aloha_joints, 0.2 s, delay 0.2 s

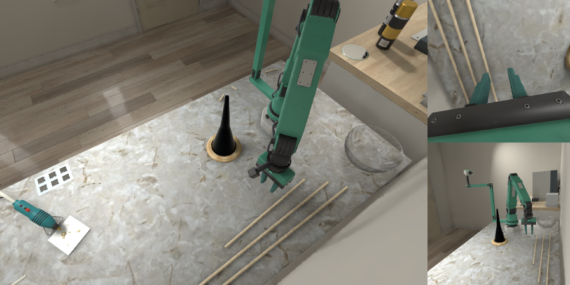R joints -39 11 121 44 33, 299 238 121, 5 4 -100, 10 -99 -4, 34. Camera 645 422 871, -32 -47 -82, -83 55 0
[-0.672, 0.198, 2.110, 0.763, 0.574, 0.31]

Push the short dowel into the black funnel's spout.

[-0.735, 0.459, 1.930, 0.749, 0.659, 0.31]
